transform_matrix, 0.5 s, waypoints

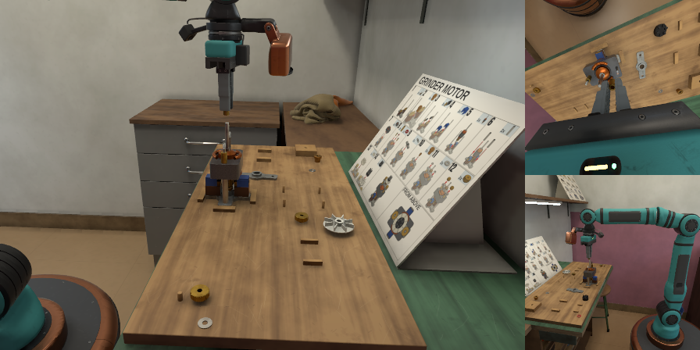R 556 209 214, 0 0 -100, -8 100 0, 11. Camera 807 -484 357, -22 90 -38, 97 25 2
matrix: -0.997 -0.082 0.002 0.556 -0.082 0.997 0.000 0.209 -0.002 0.000 -1.000 0.214; gripper: 0.011

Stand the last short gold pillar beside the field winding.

matrix: -0.979 -0.203 -0.001 0.559 -0.203 0.979 0.008 0.220 -0.001 0.008 -1.000 0.183; gripper: 0.000
